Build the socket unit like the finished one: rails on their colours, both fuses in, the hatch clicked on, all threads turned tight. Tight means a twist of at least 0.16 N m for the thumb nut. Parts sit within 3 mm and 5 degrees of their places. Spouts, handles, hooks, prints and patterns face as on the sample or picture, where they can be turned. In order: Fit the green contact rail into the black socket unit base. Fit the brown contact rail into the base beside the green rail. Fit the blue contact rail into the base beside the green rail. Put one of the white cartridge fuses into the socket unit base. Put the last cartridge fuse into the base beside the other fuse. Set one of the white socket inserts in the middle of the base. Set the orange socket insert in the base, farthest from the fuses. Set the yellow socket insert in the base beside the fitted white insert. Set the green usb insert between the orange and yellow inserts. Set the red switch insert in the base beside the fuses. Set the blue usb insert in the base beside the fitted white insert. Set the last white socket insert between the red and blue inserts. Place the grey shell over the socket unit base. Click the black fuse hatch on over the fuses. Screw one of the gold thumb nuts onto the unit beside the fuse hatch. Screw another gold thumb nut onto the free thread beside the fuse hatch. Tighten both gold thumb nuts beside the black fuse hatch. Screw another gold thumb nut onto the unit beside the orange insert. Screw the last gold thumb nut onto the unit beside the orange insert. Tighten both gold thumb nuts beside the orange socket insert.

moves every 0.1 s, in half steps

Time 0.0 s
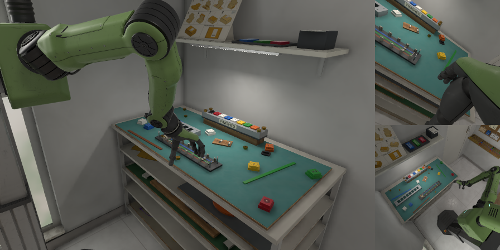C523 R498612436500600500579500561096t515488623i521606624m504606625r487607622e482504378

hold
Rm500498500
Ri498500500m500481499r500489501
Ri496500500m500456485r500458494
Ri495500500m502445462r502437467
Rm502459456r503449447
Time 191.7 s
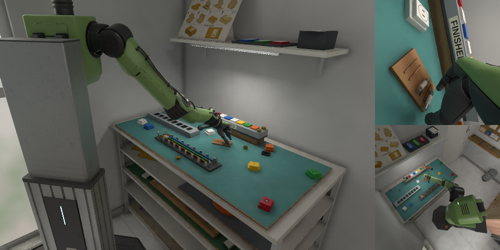C523 R561655553553583480535500594031t515515625i515578626m506544574r490540566e490581487

R500516500
hold
hold
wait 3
R500500498
hold
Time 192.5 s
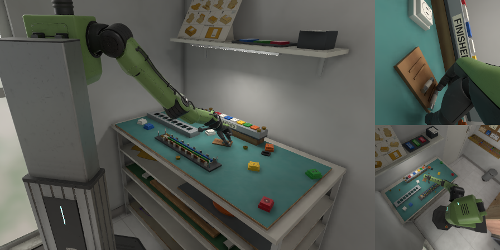C523 R561657553552583480534500594031t515515625i515578626m506544574r490540566e489581489

hold
R498498500
hold
Rt500504500i500495500
Rt500505500i500494500
Rt500505500i500494500
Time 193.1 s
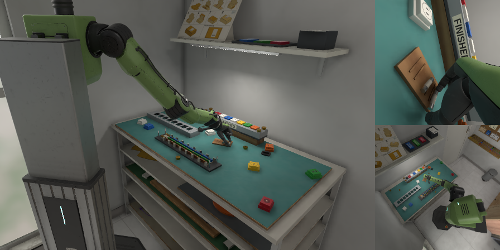C523 R561657553552583480534500594028t515517625i515576626m506544574r490540566e489581488

Rt500505500i500494500
Rt500504500i500494500
Rt500505500i500494500
Rt500504499i500495499
R500500500t501508498i501491497m500500497r500500497
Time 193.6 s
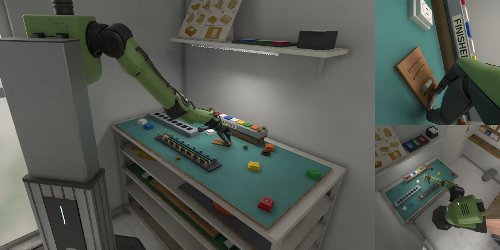C523 R561657553552583480534500594021t515521625i515570626m506544574r490540566e489581488

Rt501510498i501489497
Ri501490498m500500497r500500497
Rt501512498i501490498m500500497r500500497
Rm500500497r500500497
Rm500500497r500500497
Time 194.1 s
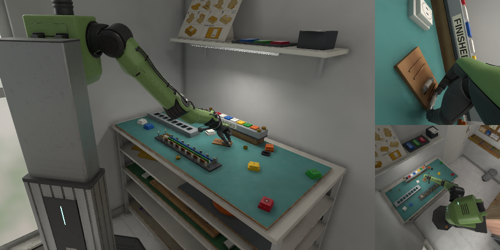C523 R561657553552583480534500594020t515521624i515569625m506544569r490540561e489581488

R500496500
R500478500500502498500m500500497r500501497
R496460501502504498500
R480458500509510502500
R463464497514518510500m500500497r500501498
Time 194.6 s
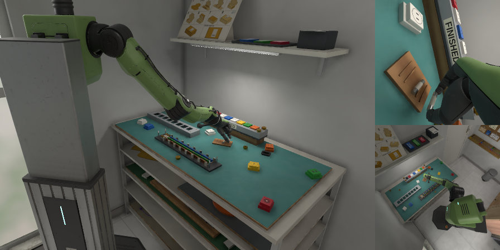C523 R559650553551584481538498593020t515522624i515569625m506544566r490541558e491581482

R457474498517522515500
R461482499519526515500
R461488499519526517500m500501499r500501499
R457490500519526517500
R453492496517526517500
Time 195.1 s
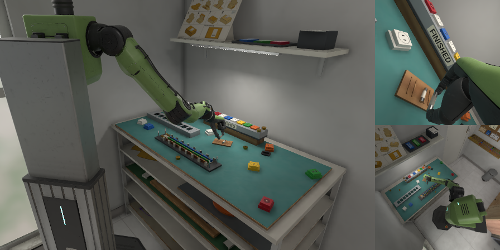C523 R548645553534593486559490580020t515522624i515569625m506545563r490543555e491581474

R446490496517526517500
R438490497518524519500
R433492498518524519500
R433494498518524519500
R435496498518524519500
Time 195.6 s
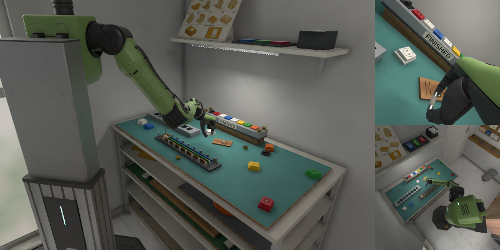C523 R530643552516599497578490562021t515522624i515569625m506545563r490543555e488583467

R438498497516526519500
R444500496516526519500
R453502496515526518500
R459504497515524518500
R467508498511520514500
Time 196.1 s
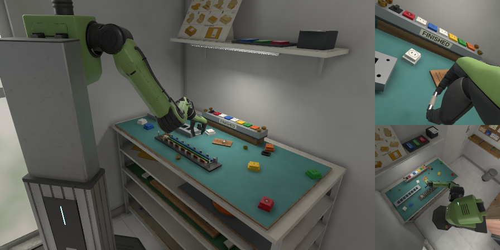C523 R516643552499599511592497540021t515522624i515569625m506545563r490543555e484585463

R478508500506516511500t500511498
R488506500503508506500
hold
hold
R500500500500500500500
B500500501
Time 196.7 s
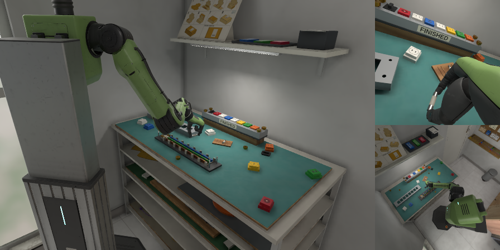C523 R513644552495599514594500533021t514522624i515569625m506545563r490543555e482587463

B496500509
B490500524
R498498500 B483499544
B477499561
R498498500 B473498572
